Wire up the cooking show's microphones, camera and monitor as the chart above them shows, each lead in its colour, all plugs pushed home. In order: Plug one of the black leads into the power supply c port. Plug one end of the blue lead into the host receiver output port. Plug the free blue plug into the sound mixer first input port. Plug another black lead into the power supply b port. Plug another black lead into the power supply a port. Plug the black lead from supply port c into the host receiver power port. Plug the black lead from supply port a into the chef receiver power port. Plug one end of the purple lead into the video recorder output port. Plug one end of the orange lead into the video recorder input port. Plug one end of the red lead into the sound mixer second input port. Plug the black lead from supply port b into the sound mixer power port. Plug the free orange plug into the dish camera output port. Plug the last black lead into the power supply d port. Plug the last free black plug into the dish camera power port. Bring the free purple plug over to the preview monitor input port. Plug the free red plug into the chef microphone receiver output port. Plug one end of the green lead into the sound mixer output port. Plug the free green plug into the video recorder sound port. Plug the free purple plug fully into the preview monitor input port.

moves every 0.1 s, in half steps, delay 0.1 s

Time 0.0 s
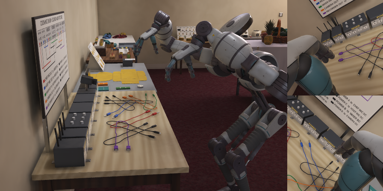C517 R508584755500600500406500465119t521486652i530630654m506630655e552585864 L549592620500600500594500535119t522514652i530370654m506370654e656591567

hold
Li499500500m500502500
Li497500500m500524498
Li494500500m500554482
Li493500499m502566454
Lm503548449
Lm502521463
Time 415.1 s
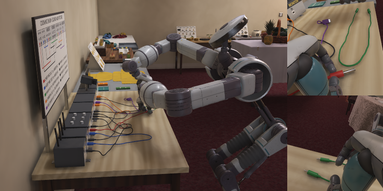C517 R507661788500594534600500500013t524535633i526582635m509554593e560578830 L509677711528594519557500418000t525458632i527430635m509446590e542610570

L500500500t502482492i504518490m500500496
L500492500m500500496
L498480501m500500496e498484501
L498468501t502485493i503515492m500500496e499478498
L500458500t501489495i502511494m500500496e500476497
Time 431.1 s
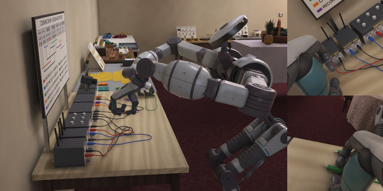C517 R506676801502594534600500492012t524535633i526581636m509554593e563584833 L481623562503600503600497496007t524462633i526422636m508446593e610591518

Rt498497501 L515484511498530504500
L512488506500522503500
Ri500502500 L509494506500516500500
L504496502500508500500e503494500
Le503492500
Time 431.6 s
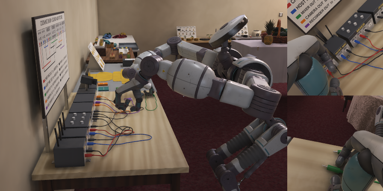C517 R507677801502594534600500492012t524535633i526581635m509554593e563584833 L485619564500600500596500472007t524462633i526422636m508446593e613592517

Ri499502501
Rt499498501i499501500
Rt500503499i500496499m500500498
Rt501510497i502490496m500500496
Rt502517494i503484493
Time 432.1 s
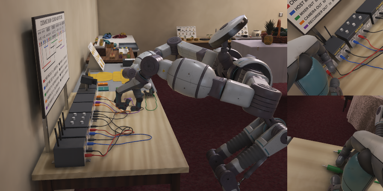C517 R506677801502594534600501492013t524535633i526582635m509554593e563585834 L485618564500600500596500471007t524462633i526422636m508446593e614591517

Rt502518493i503484492m500500496
Rt502513495i502489496m500500496
Rt501510497m500500496
R500500500t500507498i501491497m500500496
R500494500m500500496
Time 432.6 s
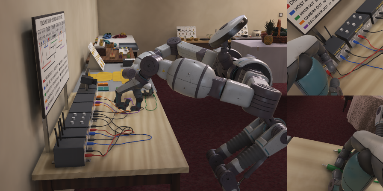C517 R507677801502594534600500493000t525546630i528572632m509554586e563585833 L485618564500600500596500471007t524462633i526422636m508446593e614591517

R500486500t501509496i502490495m500500496
R500474500t501508496m500500496
R500464500t500504498i501494497m500500496
R500456500t500502499i501496498m500501497
R500456500
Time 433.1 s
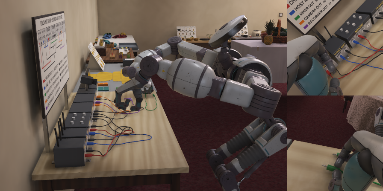C517 R507672801502594534600500493000t525546631i527572633m509555579e564584834 L485619564500600500596500471007t524462633i526422636m508446593e614591517

R500470500t500506498i501493497m500501500
R500488500
hold
Ri502492497
R500500497t501507498
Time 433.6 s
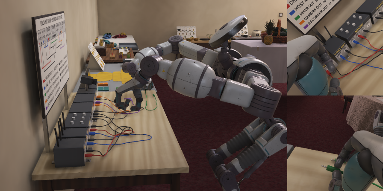C517 R507666801502594534600500493000t524545631i527572634m509556578e566582835 L485619564500600500596500471007t524462633i526422636m508446593e614591517

R500494480499494498500e491488491
R500486456497486500500e484482485
R499476427494478499500e475476476
R500470408493472500500i501491496e468478469
R500466398492470499500t501509496i501489494e464474464
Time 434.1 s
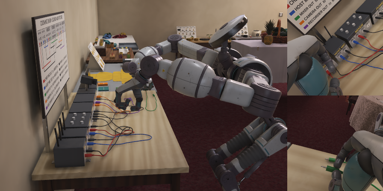C517 R507664793500595532600500501000t525546632i528571635m509556578e562579832 L485618564500600500596500471007t524462633i526422636m508446593e614591517

R500466394490468497500t501512495i501488493e459472458
R498468392490468497500t502514493i502486491e454474450
R498470392490468497500t502515492i503484490e454474447
R496472392493466497500t503517491i504482489e451472439
R493476391493462497500t502518490i503482488e448474432
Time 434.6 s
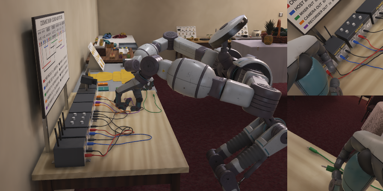C517 R506655766493597525596500530000t525546632i528571635m509556578e551572820 L485619564500600500596500471007t524462633i526422636m508446593e614591517

R488482392495462496500t502518490e447478427 L500500500
R486488396496462498500t502516492i502483489e449478423
R484490400497460500500t503518491i503481488
R483492401497460500500t502516492i501483489
R482496404499462498500t502512494i501486491m500500499
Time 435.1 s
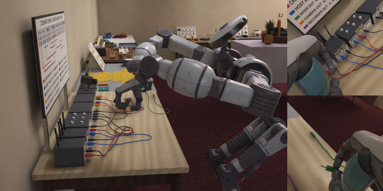C517 R503651738487598518580499560000t525546633i529571635m509556578e538566801 L485618564500600500596500471007t524462633i526422636m508446593e614591517

R481498405500462500500t502509496i502489493e463482418
R482496407498460501500t501508496i500490493e474456410
R482494407498460501500e479454406
R482494407498460501500t502510495i502488492m500500501e479472414
R479496406498460501500t502512494i503486491
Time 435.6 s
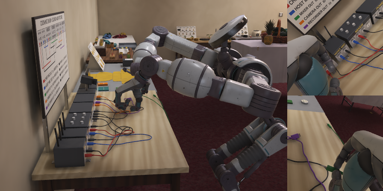C517 R498650713483598512554499584000t524546632i527571635m509556577e529559778 L485619564500600500596500471007t524462633i526422636m508446593e613591517

R476498406498460501500t502514493i503485490
R473498406500462503500t502516492i503483489
R463496405496466505500t503518491i504481488e486498426
R451494405496470508500i503481487e488500429
R437494413493476510500e491500437
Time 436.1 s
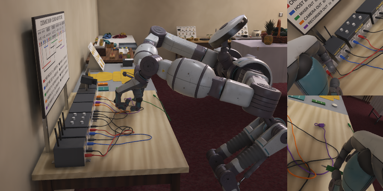C517 R491649688479598505523500597000t525546632i527571635m509556578e524558758 L485619564500600500596500471007t524462633i526422636m508446593e614591517

R427498420492482513500
R420498424489486515500
R420500424488488514500
R420500424488488514500
R420506424488488514500
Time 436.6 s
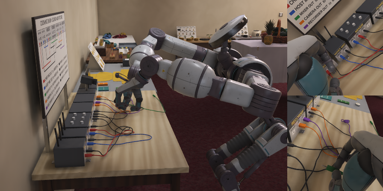C517 R472648667470595494506508600000t525546633i527571635m509556578e521561741 L485619564500600500596500471007t524462633i526422636m508446593e614591517

R422518426488488514500e488540449
R425534431489488513500e486552451
R437550444491490511500e487554455
R451558456493494510500e491548464
R467552472493496507500e495534479
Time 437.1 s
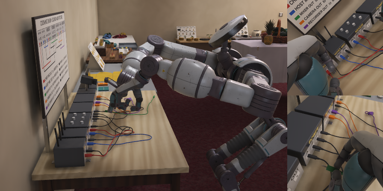C517 R453654647464592484495516599000t525546633i527571635m509556578e518572727 L485619564500600500596500471007t524462633i526422636m508446593e614591517

R478538484e497524485
R488520494
Rt503516492i504482488
Rt502512495i503486491m500501499
R501498502498500501500t501508497i502489493m500501498
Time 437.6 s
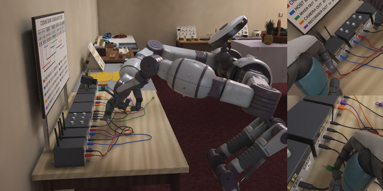C517 R447663643461590480493518598000t525546633i527571635m509556578e517578722 L485619564500600500596500471007t524462633i526422636m508446593e614591517

Rt501506498i502490494m500500499
hold
R497502500m500499501
R492508499501500494500
R486516498501500487500
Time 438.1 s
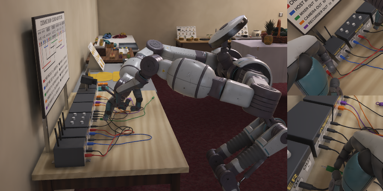C517 R447663643461590480492519598000t525545633i527571635m509556577e517577723 L485618564500600500596500471007t524462633i526422636m508446593e614591517

R480520497500500483500
R476522498500502483500
R474520499501502487500
R476518498500500493500t501508497i502489493m500500501
R484510499t501507497i502490493
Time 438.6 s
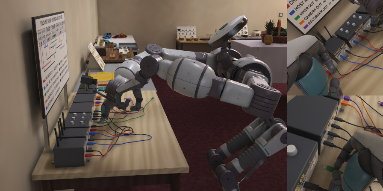C517 R443668642473594480496519598000t525545633i527571635m509556578e517584718 L485619564500600500596500471007t524462633i526422636m508446593e613591517

hold
hold
hold
R493496497500502500500
R489496495502502499500e499516486
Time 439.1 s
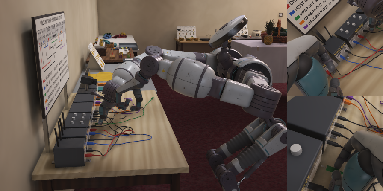C517 R441669642474594480495520598000t525545633i527571635m509556579e517585717 L485618564500600500596500471007t524462633i526422636m508446593e614591517

R489496495502502499500e500522493
R492500499i502489493e498520497
R494502502i502490494e498512501
R497504502
R498504501
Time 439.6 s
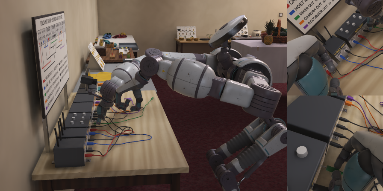C517 R438668642474595481497519598000t524545633i527571635m509556579e516589715 L485619564500600500596500471007t524462633i526422636m508446593e614591517

R497506502i502490493
hold
R496500501i502489493
Rt503510497i503488492
R494498499t503512495i503486490e498512497
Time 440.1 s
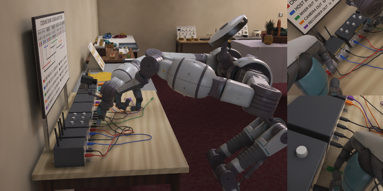C517 R438669642474595481497519598000t524545633i527571635m509556579e516590716 L485619564500600500596500471007t524462633i526422636m508446593e614591517

R492500499t503514494i503484489e498522501
R490502500500502500500t503516493i503482488e499522498
R490500500500504500500t503517491i504481486e500522497
R492500499500506500500t503517491e500520490
R492502499500506500500e501520492
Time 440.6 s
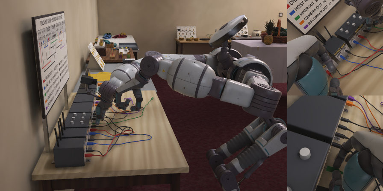C517 R437668642474595481498519598000t524546633i529571635m509556579e516594715 L485618564500600500596500471007t524462633i526422636m508446593e614591517

R490502500500506500500e501518487
R491504501500506500500e501520492
R488504501e501516492
R487504502e500516493
R487502502e499518496
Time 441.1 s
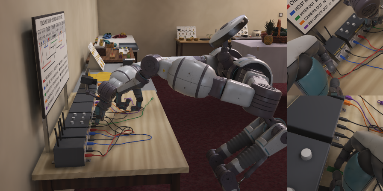C517 R436668641473595482502519598000t523546632i527571635m509556579e516598713 L486618564500600500596500471007t524462633i526422636m508446593e614591517

R485502503
hold
R484502502t505518490i504482489
hold
R484502502
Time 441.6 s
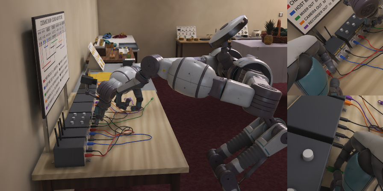C517 R435668641473595482502519598000t522546632i527571635m509556579e516601713 L486618564500600500596500471007t524462633i526422636m508446593e614591517

hold
R485504503
hold
hold
R500502500
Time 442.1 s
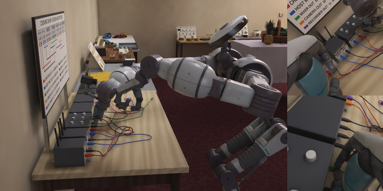C517 R434668641473595482502519598000t521546632i527571635m509556579e516601713 L486618564500600500596500471007t524462633i526422636m508446593e614591517

R506500498
R507500500
hold
hold
hold
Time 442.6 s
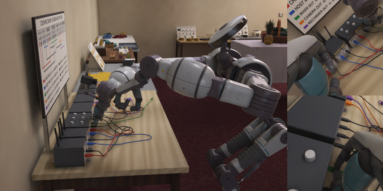C517 R435668641473595482502519598000t523546632i527571635m509556579e516600713 L485619564500600500596500471007t524462633i526422636m508446593e613591517

Rt503514493i503486492
Rt501505498i501495498
Rt500499500i499500500
Ri499501500
Rt500499500
